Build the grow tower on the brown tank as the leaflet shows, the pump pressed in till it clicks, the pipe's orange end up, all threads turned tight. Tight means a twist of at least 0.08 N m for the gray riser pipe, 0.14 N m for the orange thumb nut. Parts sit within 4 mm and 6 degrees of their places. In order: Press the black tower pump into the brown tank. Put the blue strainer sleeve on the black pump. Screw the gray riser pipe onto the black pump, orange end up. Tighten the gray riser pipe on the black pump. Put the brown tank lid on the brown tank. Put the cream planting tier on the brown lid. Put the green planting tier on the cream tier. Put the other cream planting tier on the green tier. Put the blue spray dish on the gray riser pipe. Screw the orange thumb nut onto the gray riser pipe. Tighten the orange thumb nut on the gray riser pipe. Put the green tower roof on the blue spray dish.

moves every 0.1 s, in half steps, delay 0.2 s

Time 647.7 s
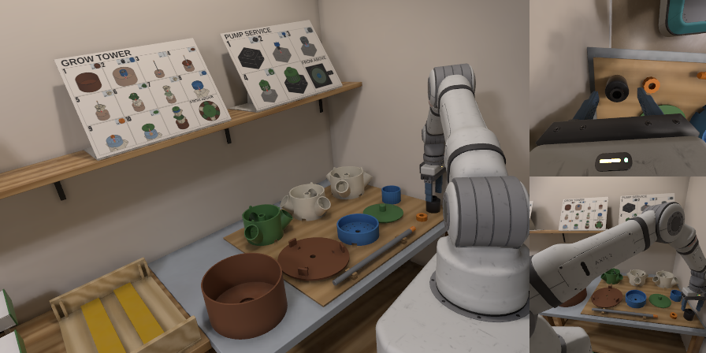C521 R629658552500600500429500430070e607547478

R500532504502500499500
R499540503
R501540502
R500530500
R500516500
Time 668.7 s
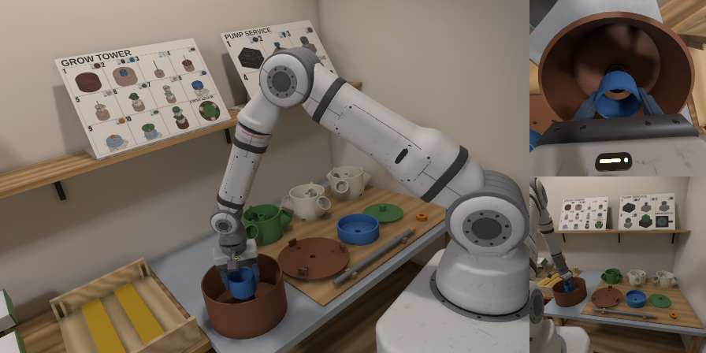C521 R460654455497598517401500485070e510520422

R503530501
R502542499
R500546500
R500538500
R500530500
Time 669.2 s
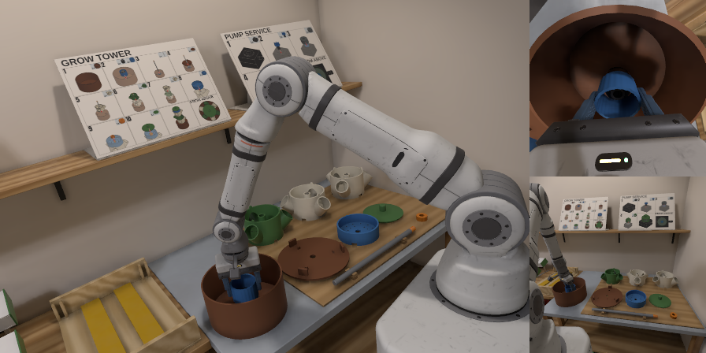C521 R460662455497598517401500485070e506526424

R500522500
R500518500
R500510500
R500506500
hold
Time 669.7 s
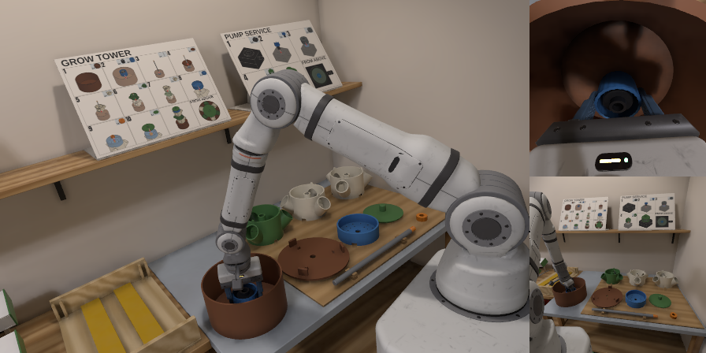C521 R460668456497598517401500485070e504530425

hold
R500500500
hold
hold
hold
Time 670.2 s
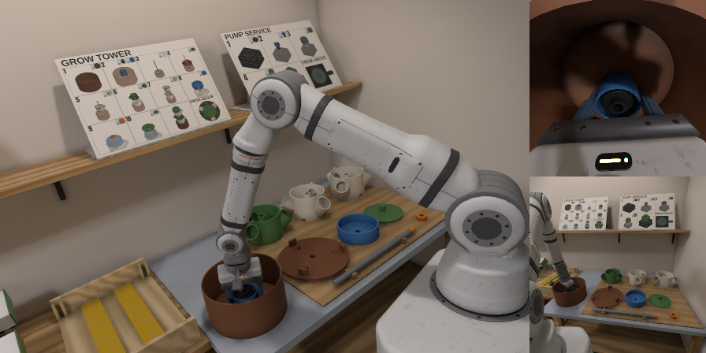C521 R460668456497598517401500485070e504530425

R500500500500500500519
hold
hold
hold
hold
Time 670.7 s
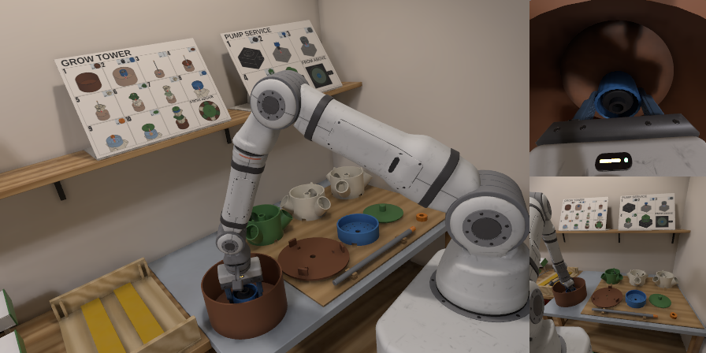C521 R460668456497598517401500485079e504530425

hold
hold
hold
R502496499
R502490499
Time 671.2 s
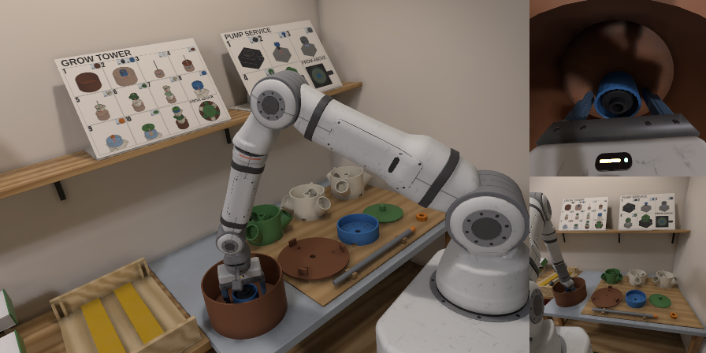C521 R460668456497598517401500485089e504530425

R500468500
R500442500
R503410501
R512394504497502499460
R535400512493508498460
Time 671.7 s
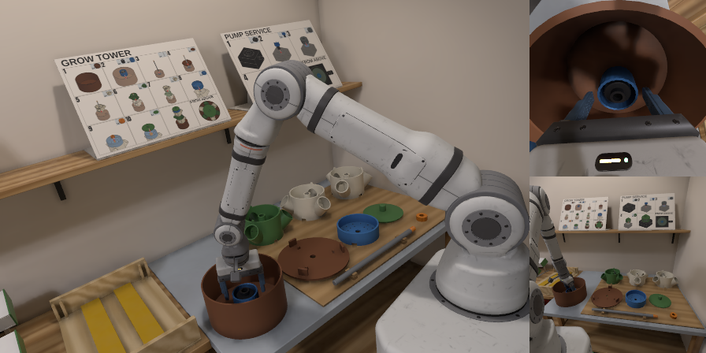C521 R460657456497598517401500485089e509522423

R558422522487514499460
R588450534478520498500
R609470543471524498460
R621484547468526500468
R626490548468528502500
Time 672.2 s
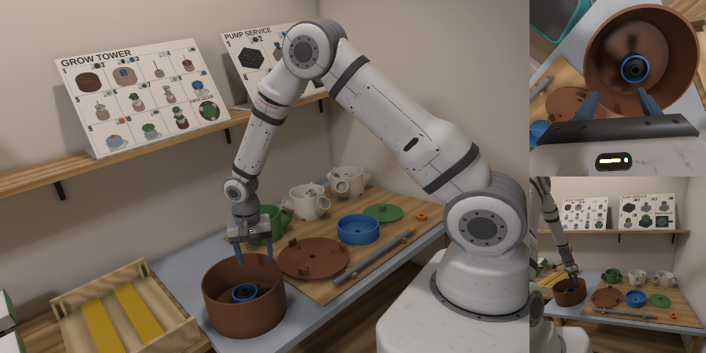C521 R478639462499600503400499498061e525508427

R627490549468528502500
R625490550467528504500
R625490550468528506500
R625490550468528506500
R623488551469528508500
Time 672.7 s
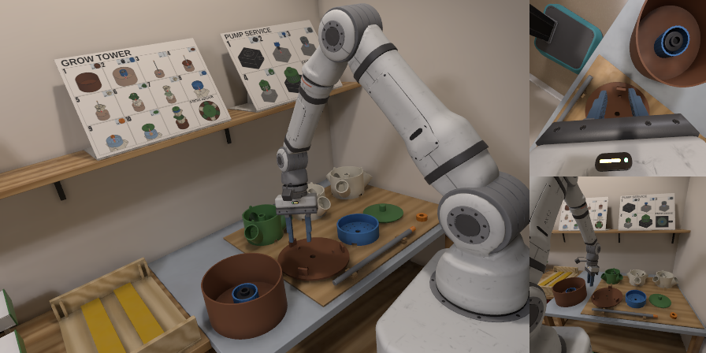C521 R510637475493597475403499523038e545506443

R621488552469528510500
R621490552470528512500
R620496550471528513500
R617508551472528515500
R615520552473528515500
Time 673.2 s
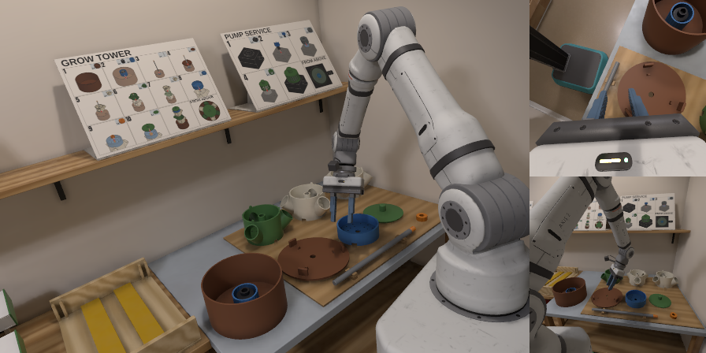C521 R541634489475585454412499547038e567512458

R613532553474528516500
R612540551475528518500
R612546551476528520500
R608548550476528522500
R598552548480526521500
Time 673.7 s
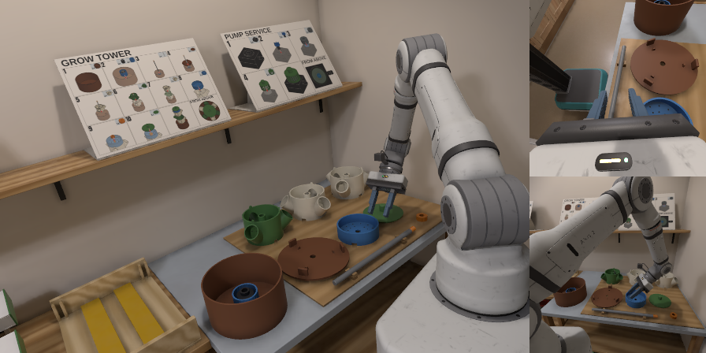C521 R570642502449567446426499568038e592532474

R585556542483522517500
R562558532488516513500
R538558520493510509500
R516546509
R505530502500502500500
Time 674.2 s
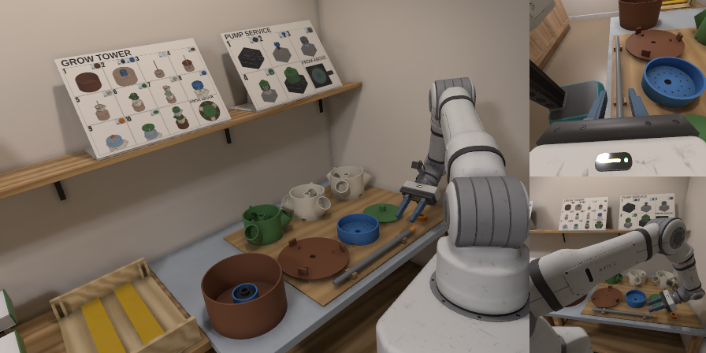C521 R590656512431551448439500579038e610560481

R500514500
R498506501
hold
hold
R500500500
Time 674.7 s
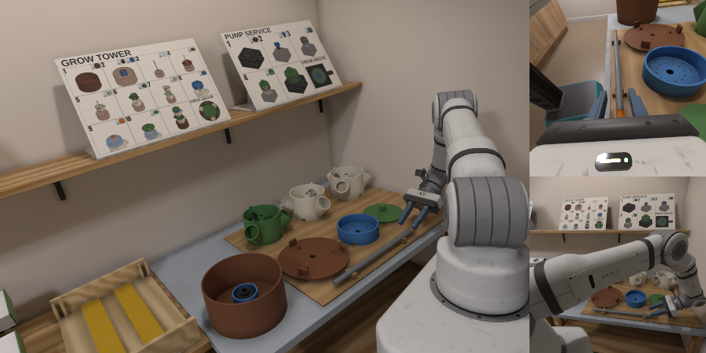C521 R590660512431551448440500580038e611564482

hold
hold
R500502500
R500506500
R500516500
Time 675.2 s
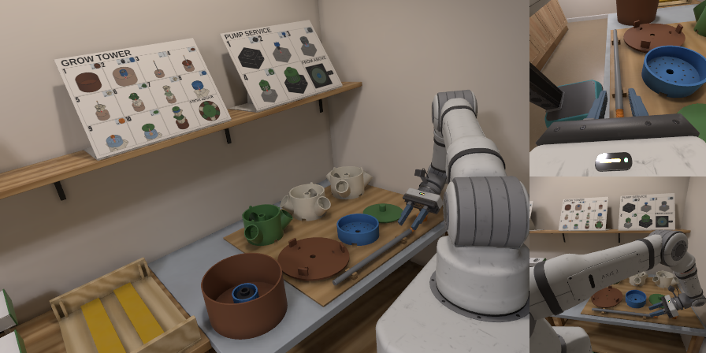C521 R590660512431551448440500580038e611564482

R500528500
R501534502
R501534502
R501522502
R500512500
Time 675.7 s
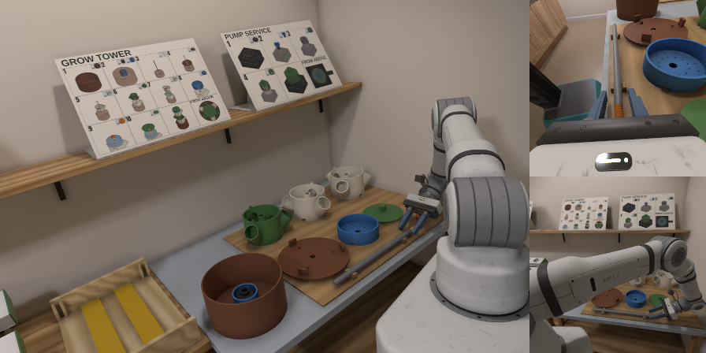C521 R590667513431551448440500580038e612570483

hold
hold
R500500500501502502462
hold
R500500500500500500500
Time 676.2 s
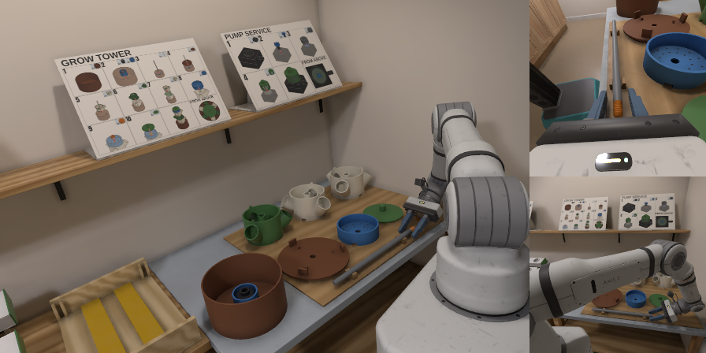C521 R590669513431550449440499580036e612571483

R500500500
hold
hold
hold
hold
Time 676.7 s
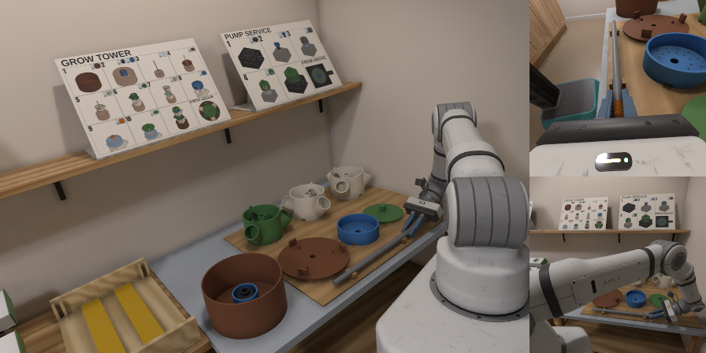C521 R590669513430550449440499580014e612571483

R500496500
R500488500
R499464498
R499438498
R495408498502498499500
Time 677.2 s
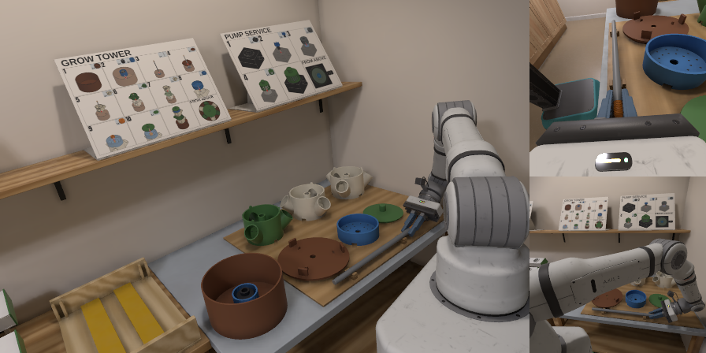C521 R590666513431551449440499580014e612568483

R486388492503492497500
R467384483507484491500
R448394471511474485500
R429406461518466480500
R416412455522460481500
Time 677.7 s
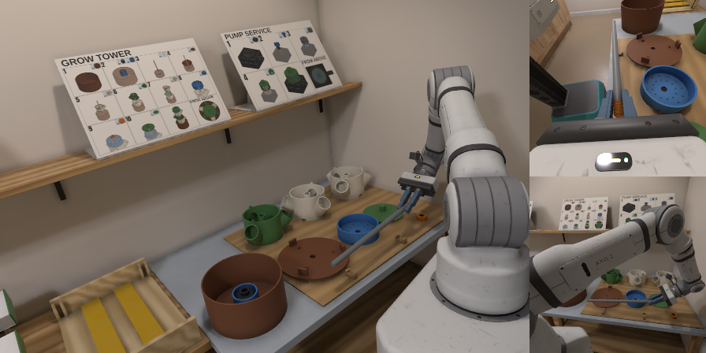C521 R584640509440558445432499574014e603541477

R410416451527456481500
R409418454527454481500
R407418455530456482500
R408418456531456486500
R408416456532456490500
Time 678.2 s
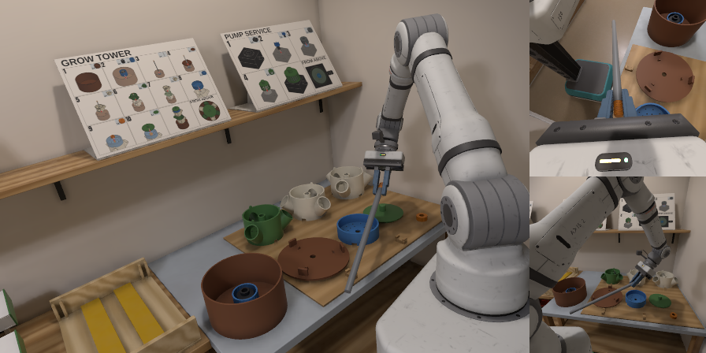C521 R562619497474580446410499543014e579512459

R407416459533456491500
R405416460534456493500
R403416460533456498500
R403416460532456500500
R401414461534456504500
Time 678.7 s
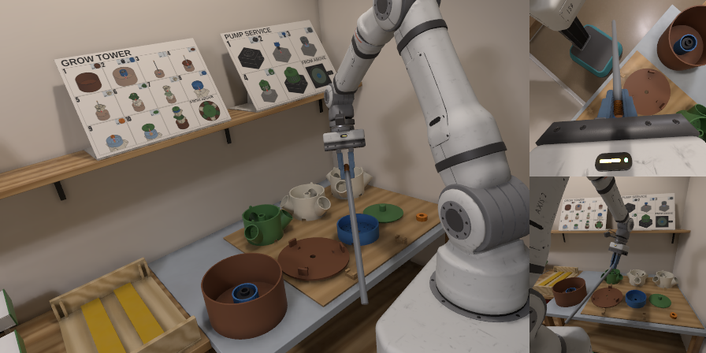C521 R537598486499595468400500504014e565493431

R399414462534456506500
R399414462533456508500
R397414463532456511500
R395412462531456514500
R394412460531456518500
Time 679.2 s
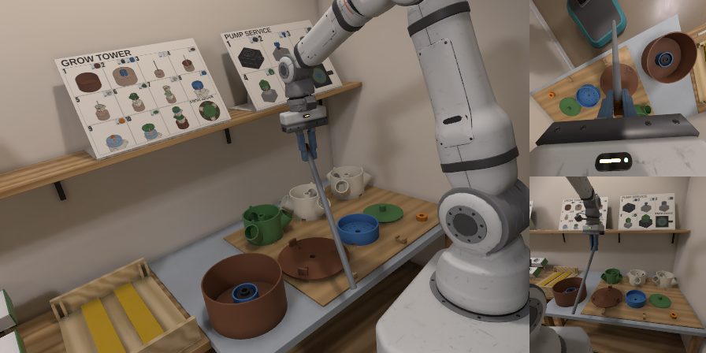C521 R512576476500600499406500465014e565486408

R392416458529456519500
R389426457528456521500
R384440455527456524500
R380466452525456525500
R380492450521458526500
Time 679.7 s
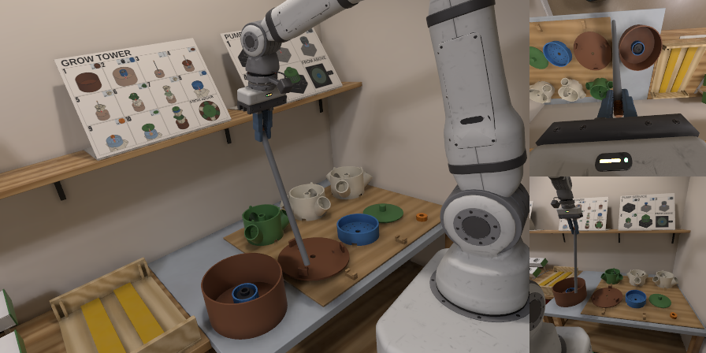C521 R483556465479595522427500431014e568483397

R396526459515466522500
R421552468511474517500
R454570481506484510500
R479574491502492506500
R495560498
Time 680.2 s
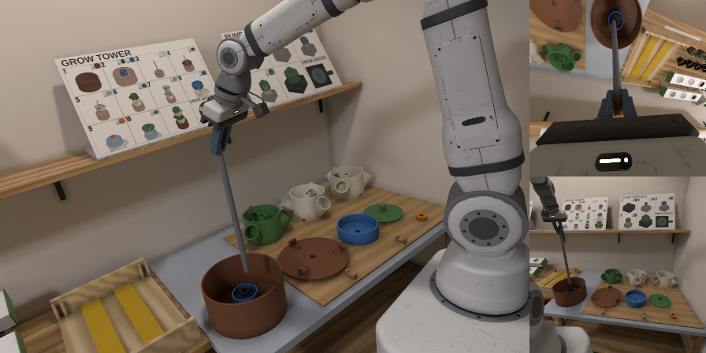C521 R460562455457587526449500414014e563484398

R501538502
R503518501
hold
hold
R500500500
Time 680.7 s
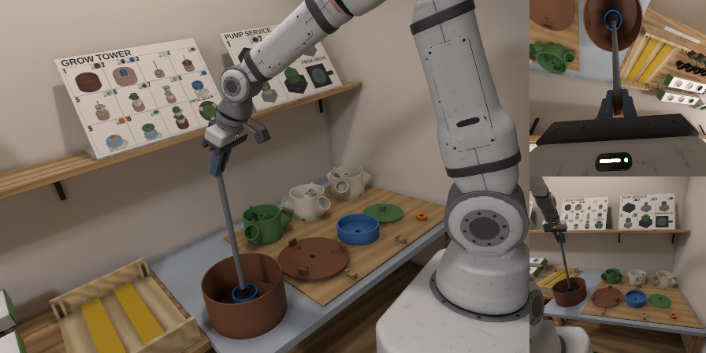C521 R459571455456586525450499414014e560485399

hold
hold
hold
hold
hold
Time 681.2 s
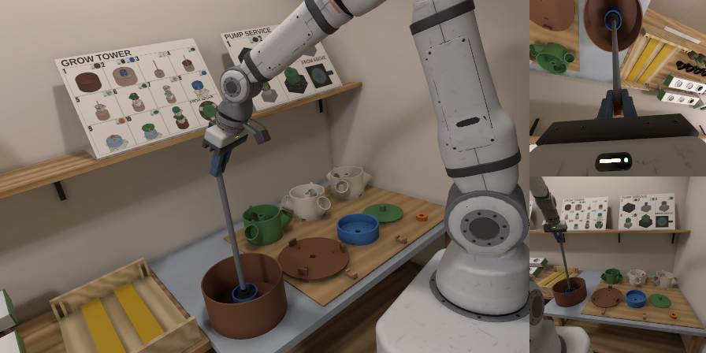C521 R459571455456586525450499414014e560485399

hold
hold
hold
R501500502
hold
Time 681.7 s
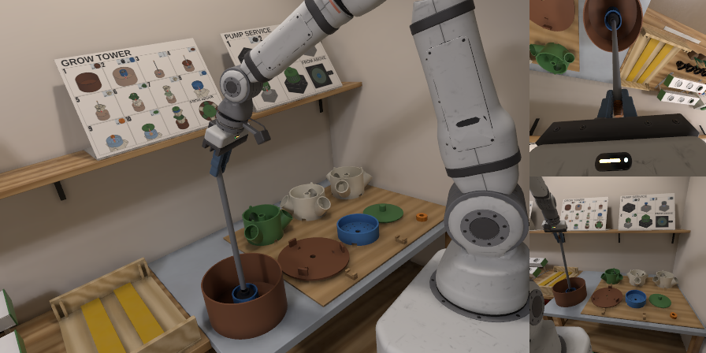C521 R459571455456586525450499414014e560485399

R501502502
R501504502
R501506502
R501506502
R500506500
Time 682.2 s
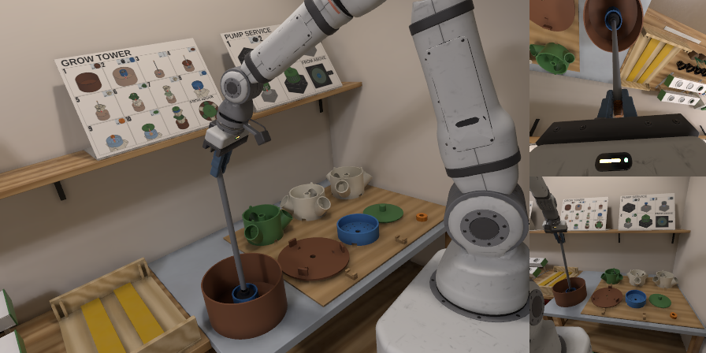C521 R460572456456586525449499414014e560485400

R502506499
R502506499
R500506500
R499504498
R499504496
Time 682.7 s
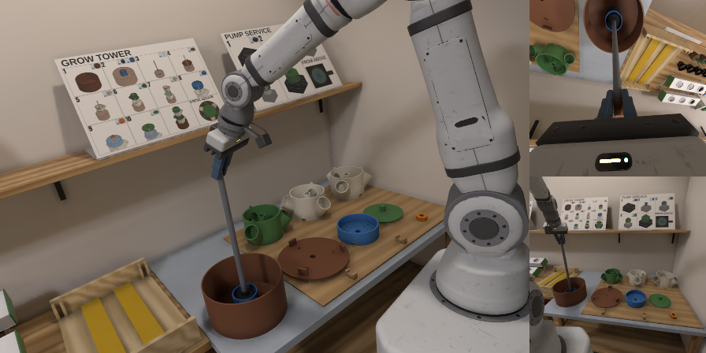C521 R460574456456586525449499414014e559485400

R500504496502500499500
R500504496
R499504498
R500506500
R500508500
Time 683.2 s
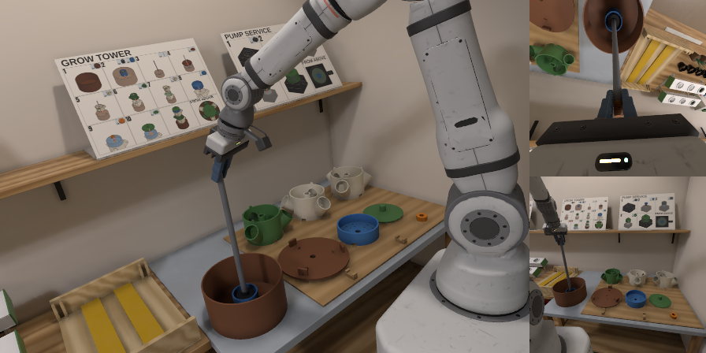C521 R459575455456586526449500414014e559485400

R500500500
hold
hold
hold
hold
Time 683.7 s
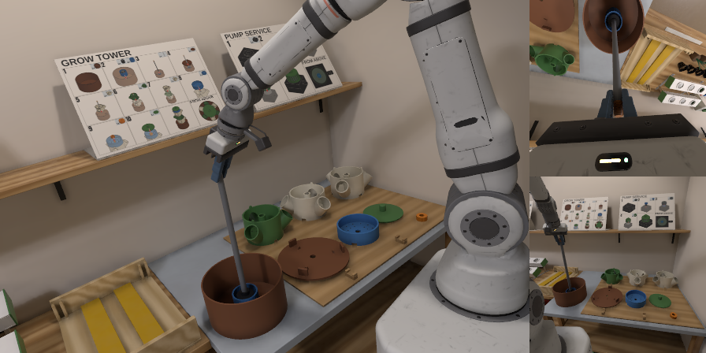C521 R459575455456586526449500414014e559485400

hold
R500500500500510500500
R500500500502522499500
R500500500502538499500
R501500502500548500500
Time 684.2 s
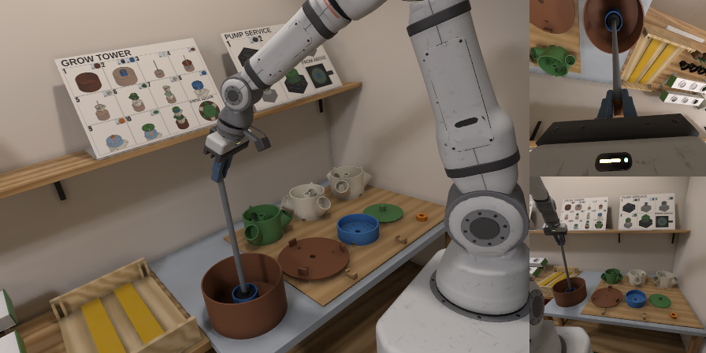C521 R460575455458586529443500418014e559485400

R501500502500556500500
R503500501500558500500
R503500501500560500500
R503500501500560500500
R503500501500560500500
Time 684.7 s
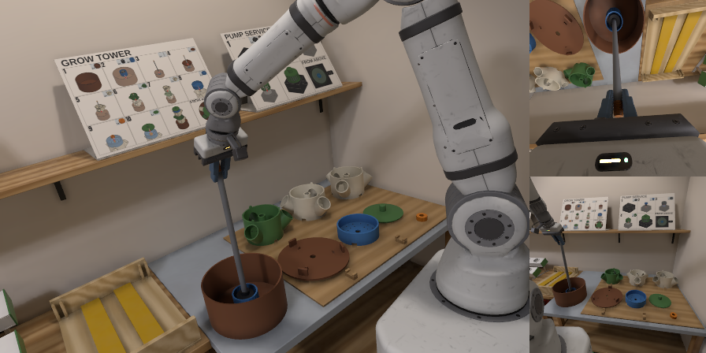C521 R460575456476586544412500453014e553487399

R503500501500560500500
R503500501500556500500
R502500499500550500500
R502500499500540500500
R502500499500528500500
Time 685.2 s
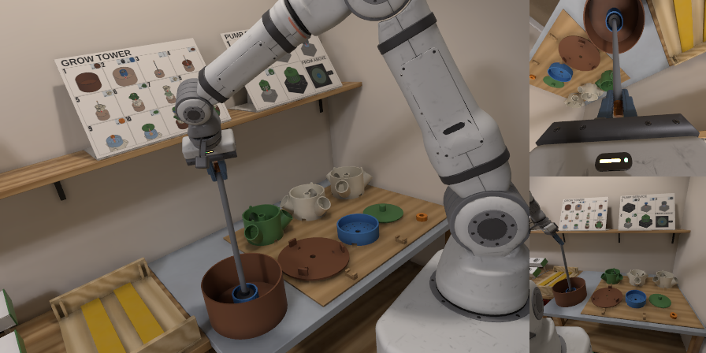C521 R461575456501587550400500501014e542491400

R502500499500516500500
hold
hold
R500500500500498500517
hold
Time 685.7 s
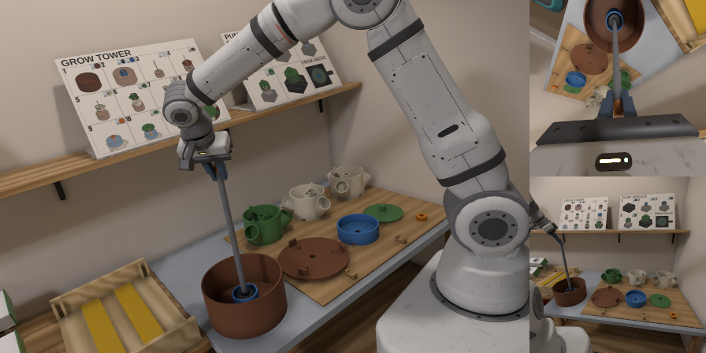C521 R461575456507587549401500515014e539492401

hold
hold
R500500500498494501500
R497500499489466500500
R497500499478434500500
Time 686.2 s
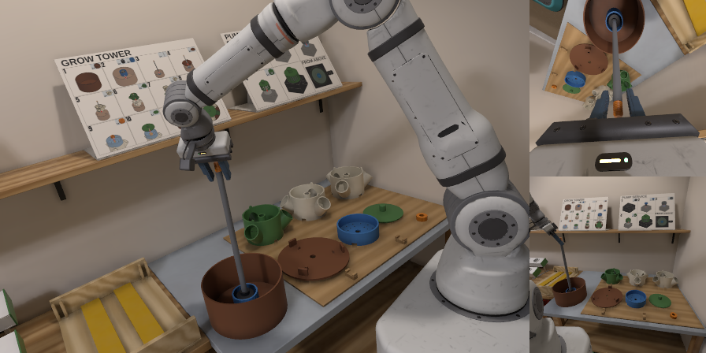C521 R461575456506587549401500513031e540492401

R499500498475420497500
R499500498477422496500
R496500495477426492500
R499500496479424489500
R501500497481420484500
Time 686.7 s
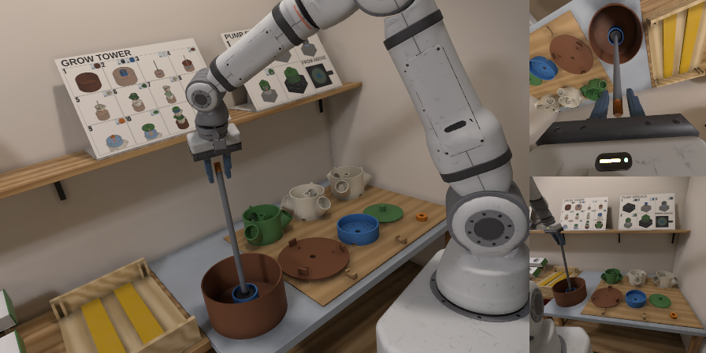C521 R460575455485595528412500453031e549489403

R501502497482416481500
R500502496484408474500
R503500497487398471500
R504500499492392475500
R502500499498390484500
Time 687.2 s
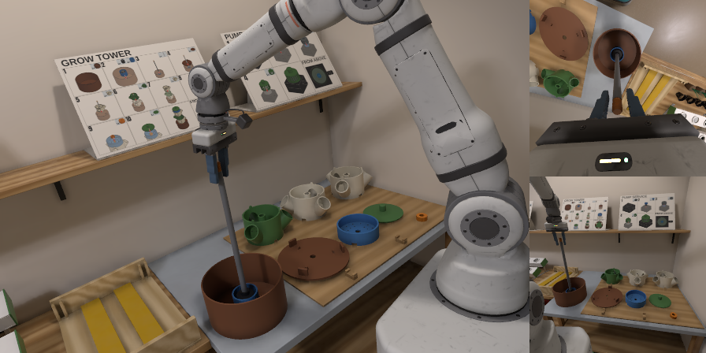C521 R460576454492600503471501404031e543492409

R502500499501388491500
R501500497501386497500
R500500500500386500500
R500500500500386500500
R500500500500386500500
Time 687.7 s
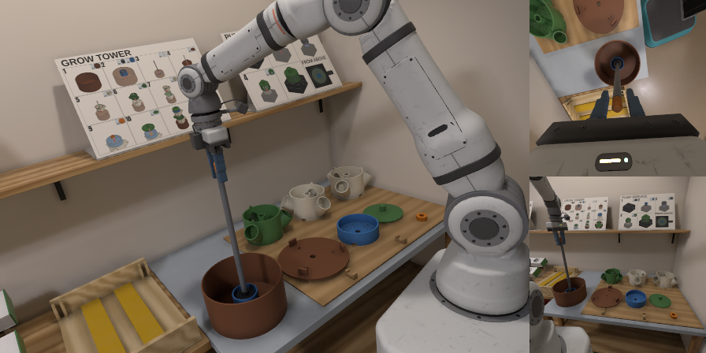C521 R461576454499600500564500423031e540494411

R500500500500386500500
R500500500500386500500
R500500500501386502500
R500500500501386502500
R502498499500390500500
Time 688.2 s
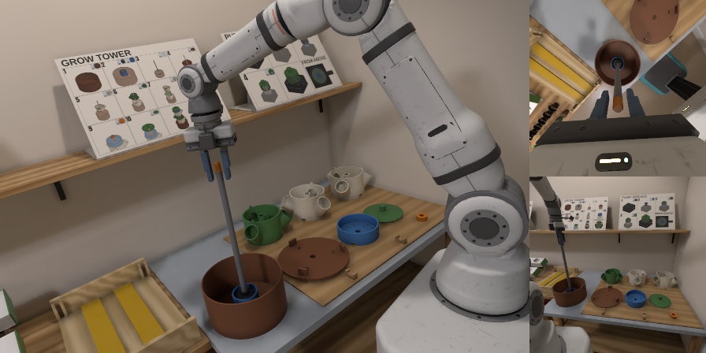C521 R461576454499600500599501513031e539494411

R502498499500406500500
R500500500500430500500
R500500500500462500500
R500500500500486500500
hold
